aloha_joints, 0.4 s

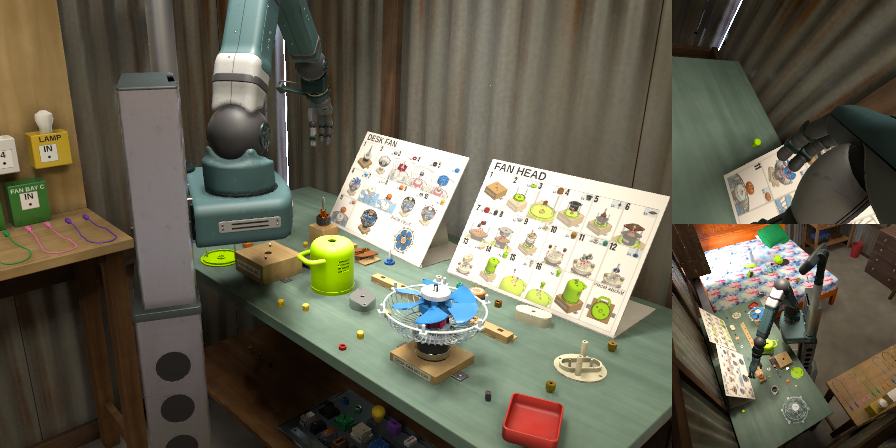R joints -57 18 116 12 4, 335 448 275, -6 -2 -100, 59 81 -5, 64, tips 15 8 125, 21 86 125, 4 86 126. Torso joints 713. Base. Camera -86 -1133 615, 27 90 -33, 96 -29 0
[-0.987, 0.315, 2.024, 0.207, 0.062, 0.66, 0.015, 0.008, 0.125, 0.021, 0.086, 0.125, 0.004, 0.086, 0.126, 0.713, 0.000, 0.000, 0.000]

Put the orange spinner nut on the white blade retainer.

[-1.157, 0.294, 2.256, -0.025, 0.118, 0.66, 0.015, 0.008, 0.125, 0.021, 0.086, 0.125, 0.004, 0.086, 0.126, 0.713, 0.000, 0.000, 0.000]
